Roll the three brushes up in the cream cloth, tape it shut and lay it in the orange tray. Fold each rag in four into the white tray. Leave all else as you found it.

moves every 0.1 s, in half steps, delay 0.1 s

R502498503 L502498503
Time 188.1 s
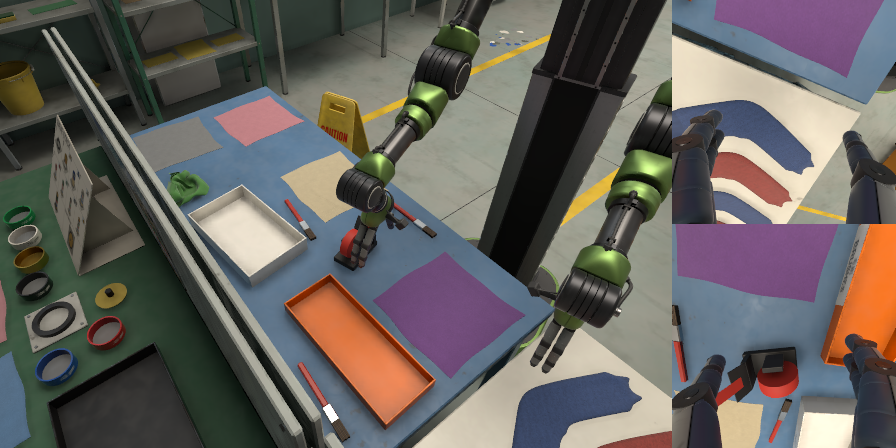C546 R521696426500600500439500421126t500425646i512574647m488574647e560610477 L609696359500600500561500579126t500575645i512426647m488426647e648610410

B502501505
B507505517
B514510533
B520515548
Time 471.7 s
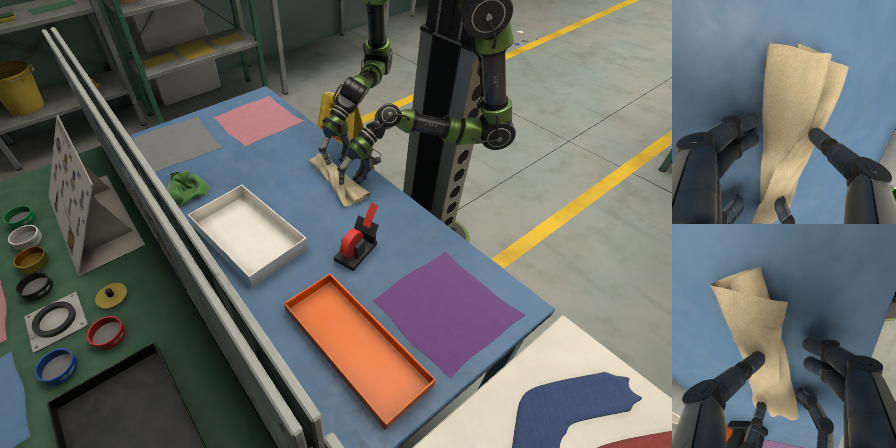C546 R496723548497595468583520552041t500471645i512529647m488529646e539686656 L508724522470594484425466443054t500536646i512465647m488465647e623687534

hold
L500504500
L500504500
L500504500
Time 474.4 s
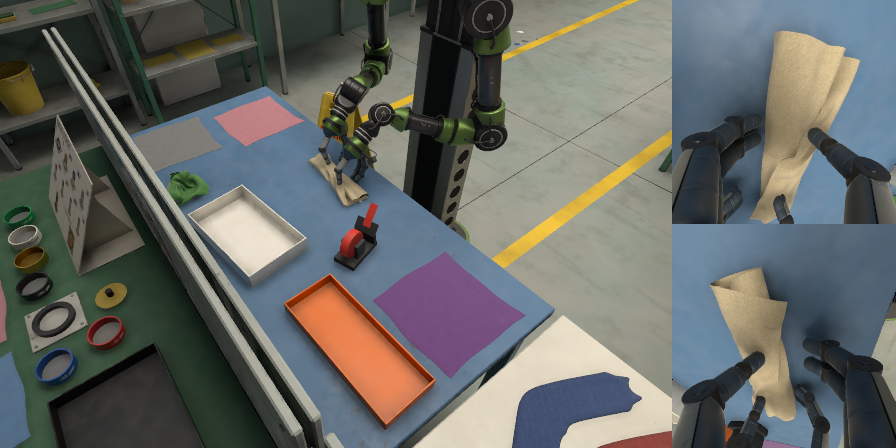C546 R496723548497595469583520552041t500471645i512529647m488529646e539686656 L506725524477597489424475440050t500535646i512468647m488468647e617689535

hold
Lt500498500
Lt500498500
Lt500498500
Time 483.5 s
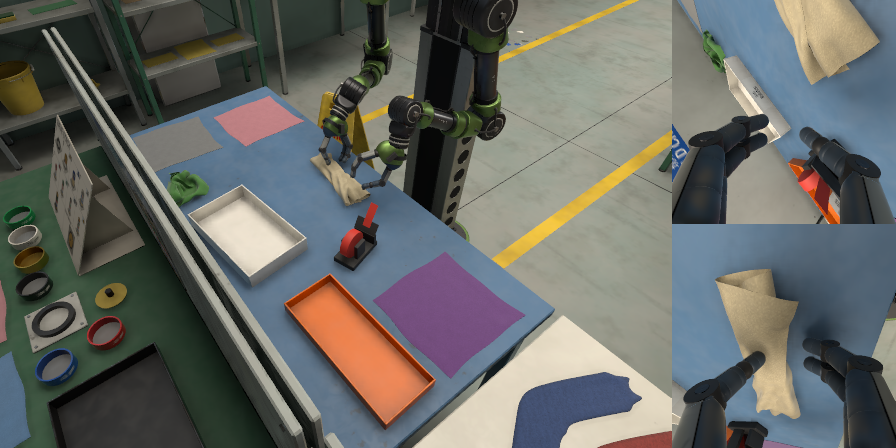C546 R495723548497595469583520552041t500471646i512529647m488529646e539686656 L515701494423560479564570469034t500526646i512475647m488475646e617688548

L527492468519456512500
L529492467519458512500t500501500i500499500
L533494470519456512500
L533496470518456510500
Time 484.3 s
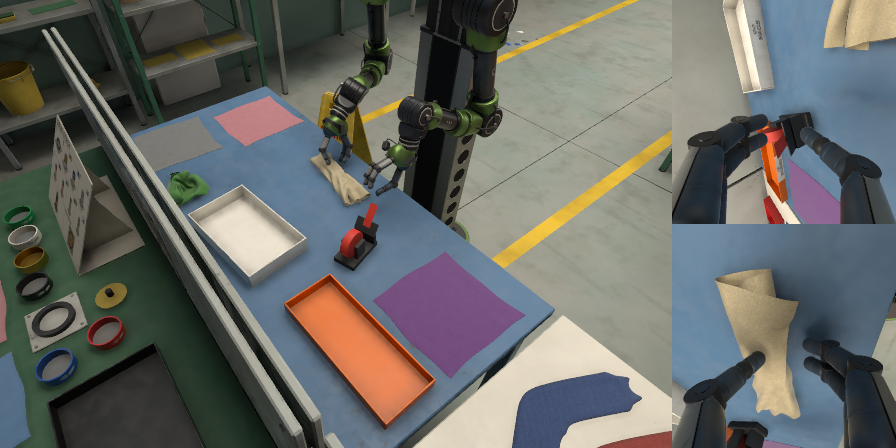C546 R495723548497595469583520552041t500471646i512529647m488529646e539686656 L526699482434558452555580521035t500527646i512474647m488475646e616688552

L533498481515466505500
L527498487512472504500
L520498490509478504500
L513500494507486503500
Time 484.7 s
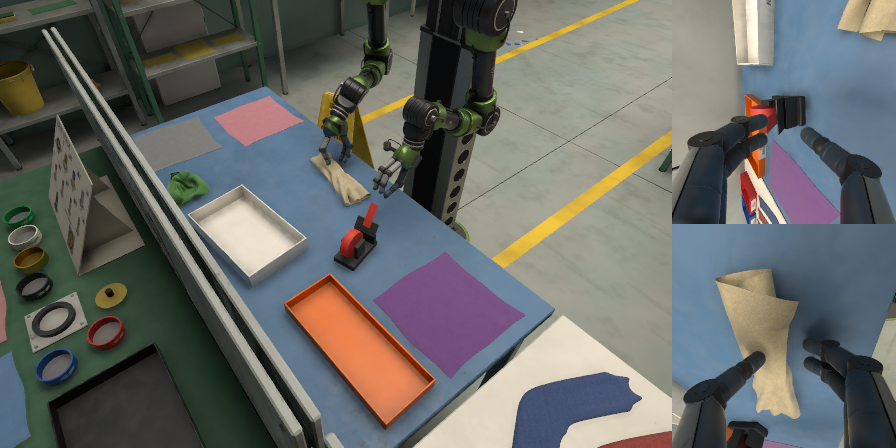C546 R495723548497595469583520552041t500471646i512529647m488529646e539686656 L531699479442560445547580538035t500527646i512474647m488475646e615688553

hold
hold
hold
hold
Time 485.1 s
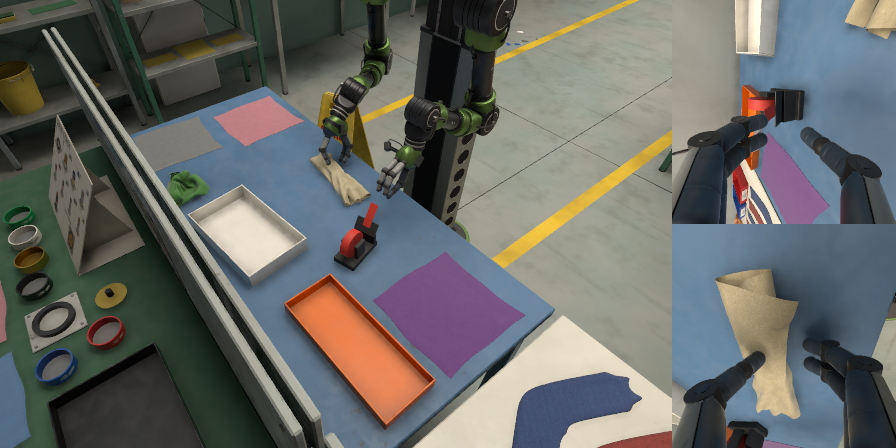C546 R495723548497595469583520552041t500471646i512529647m488529646e539686656 L533699477445561443542579545035t500527646i512474647m488475646e614688554

L499500498500498500500
L497500495500496500500t500499500i500501500
L491498489499494498500
L485498484499490498500
L479498478499488498500t500495498i500503499m500503499
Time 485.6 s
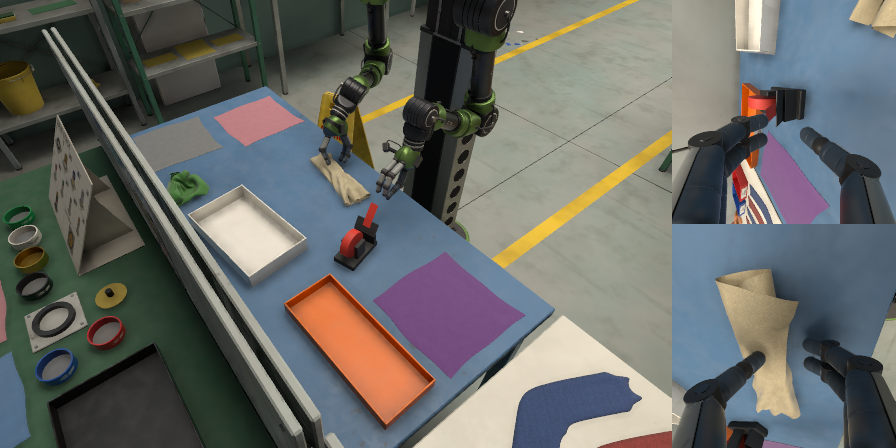C546 R496723548497595469583520552041t500471646i512529647m488529646e539686656 L533699476447562441541579546034t500526646i512475647m488475646e613688553

L474500474500486500500t500499500i500501500m500500501
L475500476500486500500t500495499i500503500m500503500
L478498476500488500500t500501500i500501500m500501500
L485498484500490500500t500501500m500501500
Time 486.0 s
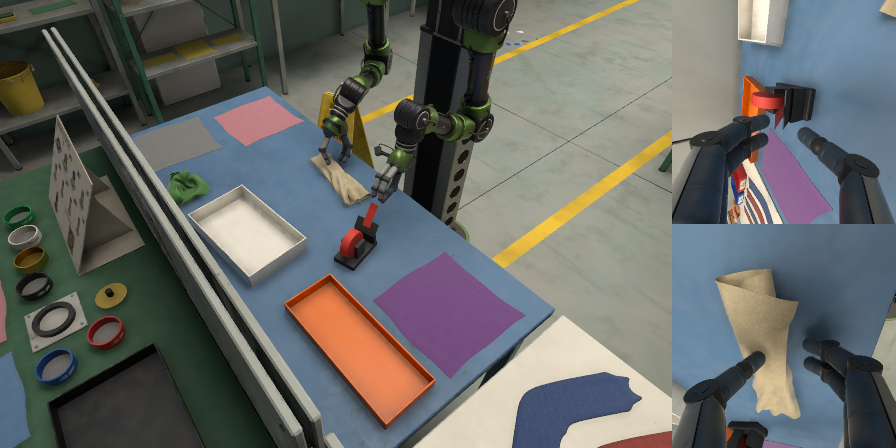C546 R495723548497595469583520552041t500471646i512529647m488529646e539686656 L528699472452562437538579549029t500523645i512477646m488476647e608690547

L488498489
L495500496500496500500
L499500498
hold
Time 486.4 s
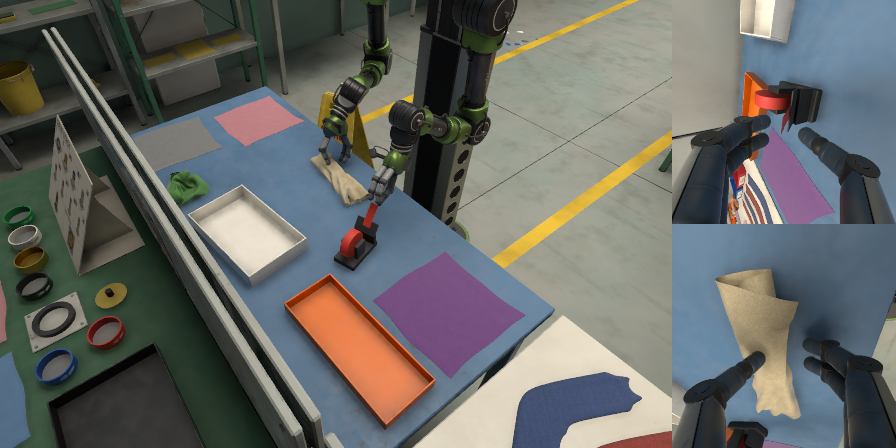C546 R495723548497595469583520552041t500471646i512529647m488529646e539686656 L527699470455562436536579550030t500524645i512477646m488477647e605691544

hold
hold
hold
hold
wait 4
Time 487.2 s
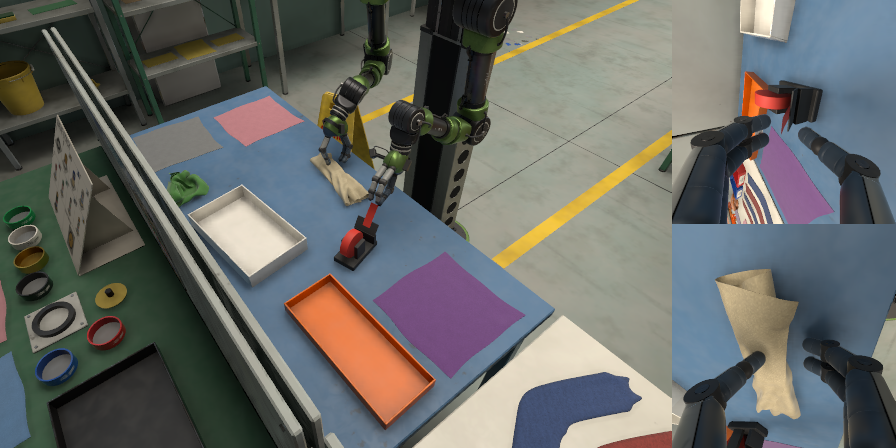C546 R495723548497595469583520552041t500471646i512529647m488529646e539686656 L527699470455562435536579550031t500524645i512477646m488477647e605691544

hold
hold
hold
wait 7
L500500500t500499500m500501500
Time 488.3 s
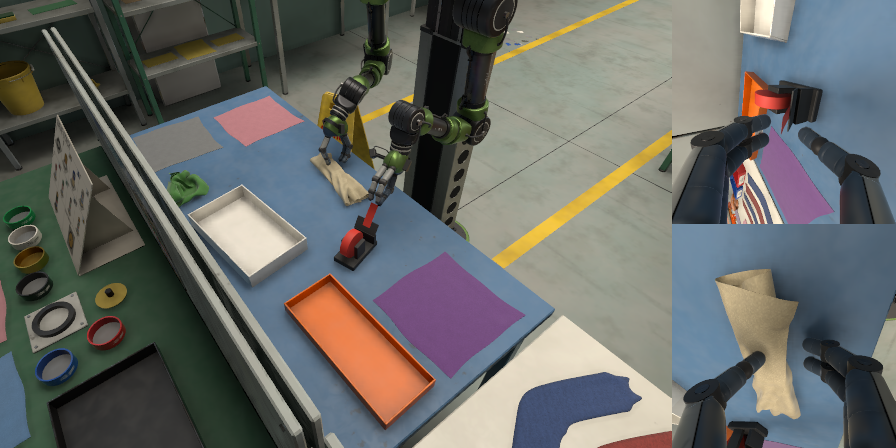C546 R495723548497595469583520552041t500471646i512529647m488529646e539686656 L527699470455562435536579550031t500524645i512477646m488477647e605691544

L498502497t500498500i500502500m500503500
L496504493m500502500
L494508490t500497499m500503499
L491510486t500498500i500502500m500502500
L488514484m500503500
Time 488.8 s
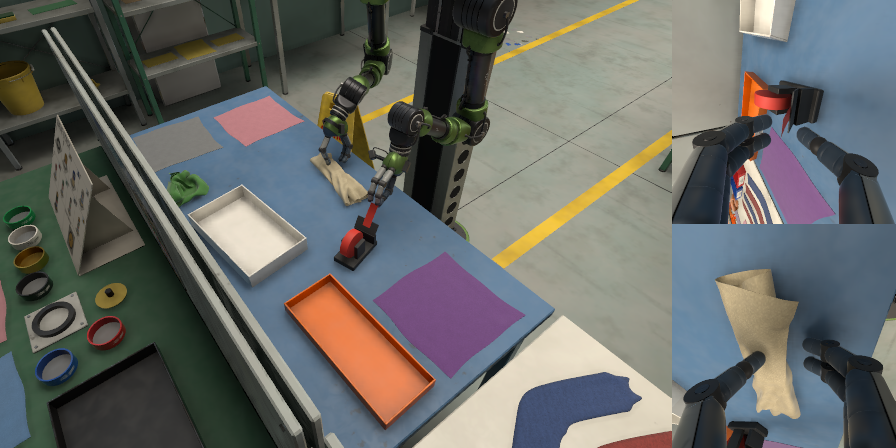C546 R495723548497595469583520552041t500471646i512529647m488529646e539686656 L526700469455562435536579550027t500523645i512479646m488479647e604691544

L488514484t500495499i500504499m500505499
L489512486t500501500i500500501m500501500
Lt500496499i500504499m500504499
Lt500500501i500501501m500500501
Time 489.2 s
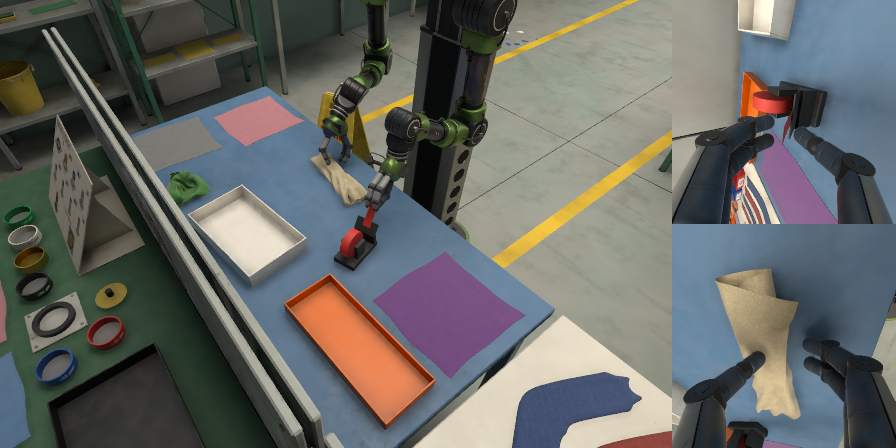C546 R495723548497595469583520552041t500471646i512529647m488529646e539686656 L524702466455562435536579550020t500519644i512481646m488483646e603691543

Lt500498500i500502500m500502500
Lt500500501i500502500
L502500499i500501500
Lt500495499i500505499m500504499
